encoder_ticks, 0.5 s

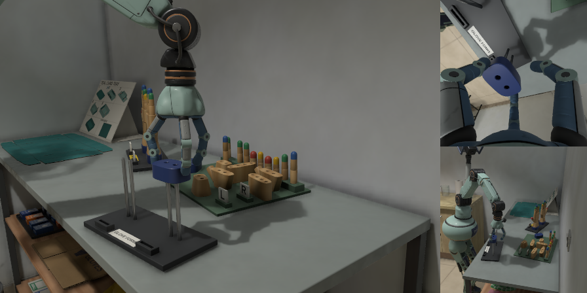R joints 40 35 86 0 58 13, 413 -365 170, -7 -1 -100, 59 -80 -3, 80, tips 0 -52 147, 35 20 146, -43 26 147. Torso joints 313. Base. Camera 18 -1014 372, 59 78 -22, 79 -61 -3
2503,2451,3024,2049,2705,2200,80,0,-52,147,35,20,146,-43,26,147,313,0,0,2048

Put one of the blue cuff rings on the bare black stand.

2483,2532,2998,2002,2692,2248,66,0,-45,146,34,20,145,-36,19,146,313,0,0,2048
